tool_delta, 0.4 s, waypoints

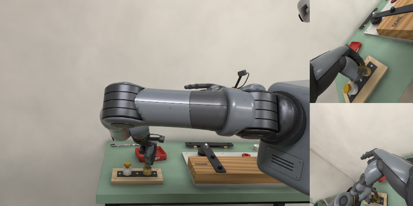R 151 214 1010, -97 16 -17, -18 0 98, 71, tips 17 -13 122, 29 105 124, 6 44 75, -13 40 67. L -2 501 995, -1 100 1, -28 1 -96, 13, tips 20 -33 122, 25 -61 123, 6 -65 124, -14 -43 57. Base. Camera 571, 1 25 97, 100 -5 0

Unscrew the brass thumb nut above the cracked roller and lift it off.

R500499501500500500500t500500500i500500500m500500500r500500500 L496501499501499572505t500503500i500497500m500497500r500500500 B500500501
